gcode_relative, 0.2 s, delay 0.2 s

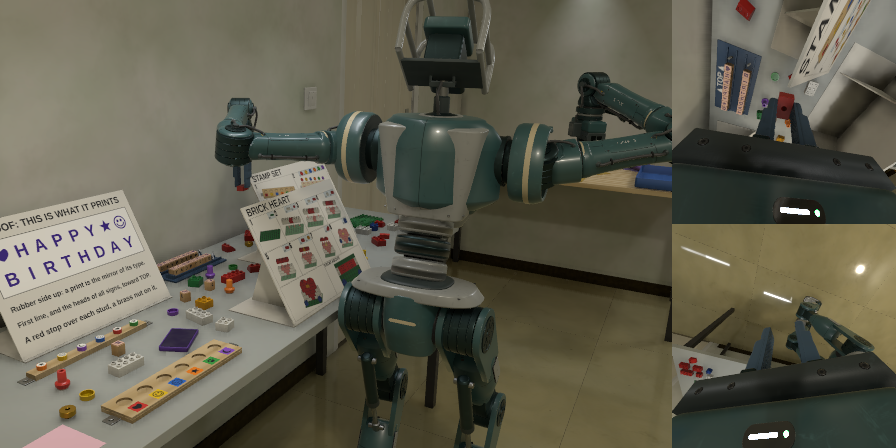R 339 -301 345, 1 1 -100, -88 -48 -1, 31. L 65 578 250, -3 -3 -100, 8 -100 2, 19. Base. Camera -1436 -425 633, 87 41 -27, 43 -90 2

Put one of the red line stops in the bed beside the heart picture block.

T2 G91 G1 X-4.0 Y31.4 Z-37.5 A0.0 B-0.3 C-1.6 S10.0
